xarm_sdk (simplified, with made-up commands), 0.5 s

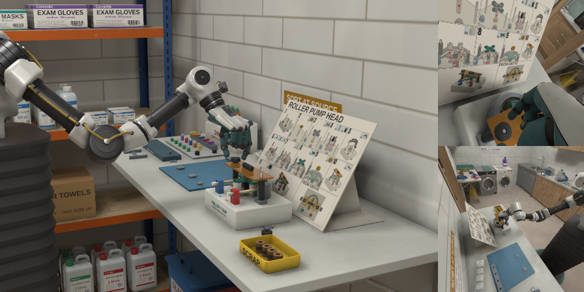R 512 -523 151, 0 0 -100, 41 -91 0, 22, tips 14 21 124, 15 73 126, 6 43 73, -10 41 63, -22 39 58. Base. Camera -451 -1739 554, 58 78 -24, 80 -60 0
arm.set_servo_cartesian([512.1, -522.6, 151.1, -179.9, 0.0, 24.0])
arm.set_gripper_position(195)
arm.move_thumb(14.4, 21.1, 124.0)
arm.move_index(15.1, 72.7, 125.7)
arm.move_middle(6.1, 43.5, 73.0)
arm.move_ring(-9.7, 40.5, 63.1)
arm.move_little(-21.8, 39.3, 57.9)
base.move(0.0, 0.0, 0.0)

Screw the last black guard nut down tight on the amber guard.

arm.set_servo_cartesian([444.4, -583.7, 175.5, -180.0, 0.1, 25.8])
arm.set_gripper_position(194)
arm.move_thumb(14.6, 21.2, 124.0)
arm.move_index(15.0, 72.8, 125.6)
arm.move_middle(5.8, 43.7, 73.4)
arm.move_ring(-9.7, 40.5, 65.1)
arm.move_little(-20.9, 39.0, 59.6)
